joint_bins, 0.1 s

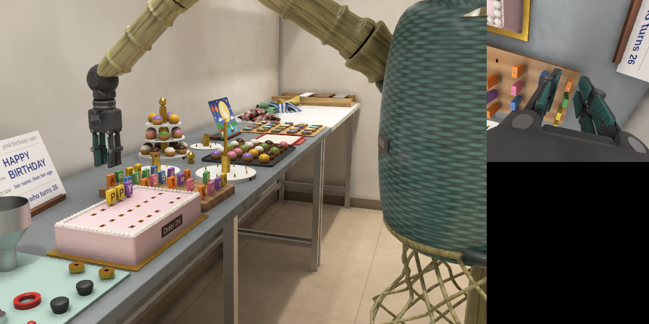R joints 126 6 -18 79 15 -48 90, 858 -445 117, 1 0 -100, 90 -44 0, 34. Torso joints 654. Base. Camera 542 972 447, -5 -97 -23, -100 6 0

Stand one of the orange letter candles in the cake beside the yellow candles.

126 129 128 126 128 128 127 78 128 128 128 128
